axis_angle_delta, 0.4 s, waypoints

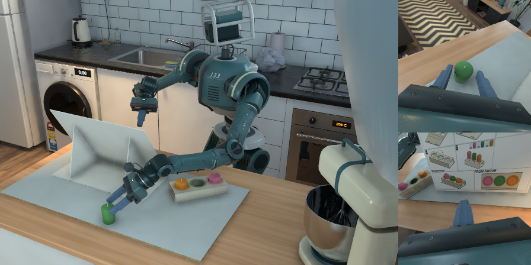R 454 -7 148, 53 63 -57, 76 -64 -1, 0. L 735 391 68, 79 -19 -58, -24 -97 -1, 56. Base. Camera 1100 1521 869, -48 -77 -42, -85 52 1

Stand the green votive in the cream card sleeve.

right position: 0.0 0.0 0.1
left position: 1.2 -0.3 -0.6; rotation: -0.39 0.57 -0.72 0.4
base: 0.0 0.0 0.0
